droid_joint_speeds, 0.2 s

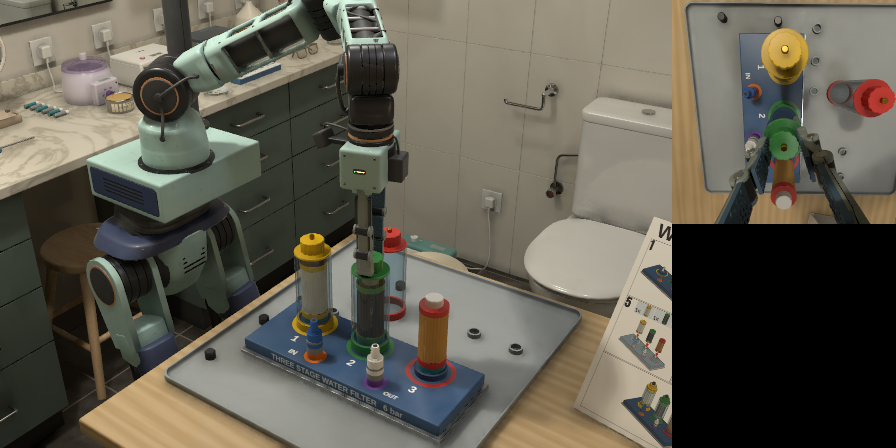R joints -31 63 -82 83 62 86 114, 573 -110 204, 0 0 -100, -29 96 0, 36. Torso joints 434. Base. Camera 1167 -946 794, -55 70 -47, 79 61 -2

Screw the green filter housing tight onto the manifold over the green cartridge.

[0.02, -0.14, 0.19, 0.02, -0.17, -0.15, -1.72, 0.59, 0.007, 0.000, 0.000, 0.00]
